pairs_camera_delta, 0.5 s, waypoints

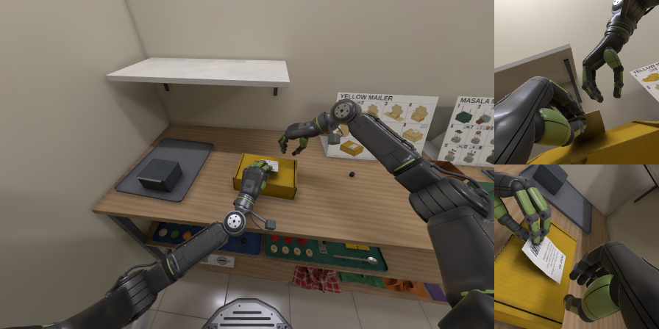R 161 -49 627, -9 62 78, -94 -32 15, 22, tips 14 29 124, 21 66 125, 4 65 125, -12 66 121, -27 68 109. L 77 23 604, 51 -29 81, -1 94 35, 0, tips 16 -44 123, 22 -55 125, 4 -56 124, -13 -55 121, -27 -54 109. Base. Head 0 43. Camera 541, 0 -73 -68

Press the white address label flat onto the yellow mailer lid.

R: position x=-65 y=+19 z=+47 rotation rx=+4.2 ry=-0.3 rz=-8.7 thumb thumb_x=+0 thumb_y=+0 thumb_z=+0 index index_x=+0 index_y=+0 index_z=+0 middle middle_x=+0 middle_y=+0 middle_z=+0 ring ring_x=+0 ring_y=+0 ring_z=+0 little little_x=+0 little_y=+0 little_z=+0 | L: position x=-1 y=+0 z=+0 thumb thumb_x=+1 thumb_y=-8 thumb_z=-3 index index_x=-1 index_y=+8 index_z=-3 middle middle_x=+0 middle_y=+4 middle_z=-2 ring ring_x=+0 ring_y=-1 ring_z=+1 little little_x=+0 little_y=+0 little_z=+0 | base forward=+0 left=+0 turn_left=+0.0
